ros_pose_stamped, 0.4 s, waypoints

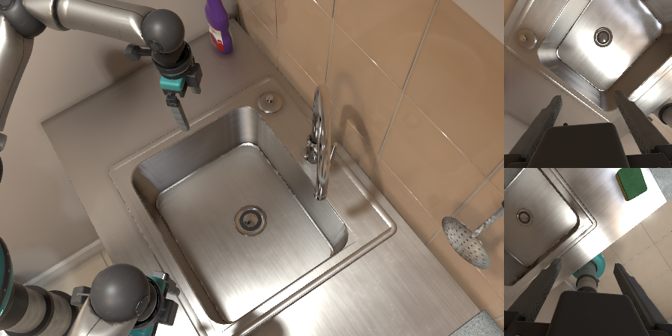R 400 29 275, 0 0 -100, 0 -100 0, 80. L 322 444 251, 0 0 -100, 0 -100 0, 80. Camera 619 -32 1073, -16 40 -90, 97 21 -7
right_pose: {position: {x: 0.3997, y: 0.0290, z: 0.2749}, orientation: {x: -1.000, y: 0.000, z: 0.000, w: 0.000}}
right_gripper: {position: 0.0800}
left_pose: {position: {x: 0.3217, y: 0.4444, z: 0.2506}, orientation: {x: 1.000, y: 0.001, z: 0.000, w: 0.000}}
left_gripper: {position: 0.0800}

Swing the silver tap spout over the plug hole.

right_pose: {position: {x: 0.3996, y: 0.0289, z: 0.2594}, orientation: {x: -1.000, y: 0.000, z: 0.000, w: 0.000}}
left_pose: {position: {x: 0.3217, y: 0.4444, z: 0.2350}, orientation: {x: 1.000, y: 0.001, z: 0.000, w: 0.000}}
